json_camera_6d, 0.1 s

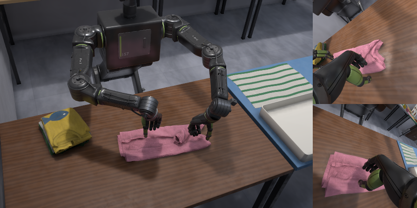R -40 118 1399, -8 84 53, 19 -51 84, 38, tips 15 20 124, 21 73 126, 4 73 126, -12 74 122, -27 76 110. L 206 136 1419, 7 86 51, 63 37 -69, 38, tips 15 -20 125, 21 -73 126, 4 -74 126, -12 -74 122, -28 -76 109. Base. Camera 1138, 6 -73 -68
{"right": {"position": [-0.040, 0.118, 1.399], "rotation": [-0.980, -0.163, 0.118, 0.186, -0.512, 0.839], "gripper": 0.038, "thumb": [0.015, 0.020, 0.124], "index": [0.021, 0.073, 0.126], "middle": [0.004, 0.073, 0.126], "ring": [-0.012, 0.074, 0.122], "little": [-0.027, 0.076, 0.110]}, "left": {"position": [0.206, 0.136, 1.419], "rotation": [0.777, -0.368, 0.511, 0.626, 0.365, -0.689], "gripper": 0.038, "thumb": [0.015, -0.020, 0.125], "index": [0.021, -0.073, 0.126], "middle": [0.004, -0.074, 0.126], "ring": [-0.012, -0.074, 0.122], "little": [-0.028, -0.076, 0.109]}, "base": [0.000, 0.000, 0.000]}

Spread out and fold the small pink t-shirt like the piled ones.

{"right": {"position": [-0.015, 0.098, 1.409], "rotation": [-0.943, -0.253, 0.218, 0.320, -0.498, 0.806], "gripper": 0.038, "thumb": [0.015, 0.021, 0.125], "index": [0.021, 0.073, 0.126], "middle": [0.004, 0.073, 0.126], "ring": [-0.012, 0.074, 0.122], "little": [-0.027, 0.075, 0.110]}, "left": {"position": [0.211, 0.133, 1.423], "rotation": [0.705, -0.410, 0.578, 0.705, 0.327, -0.629], "gripper": 0.039, "thumb": [0.015, -0.020, 0.125], "index": [0.021, -0.074, 0.126], "middle": [0.004, -0.074, 0.126], "ring": [-0.012, -0.074, 0.122], "little": [-0.028, -0.077, 0.109]}, "base": [0.000, 0.000, 0.000]}
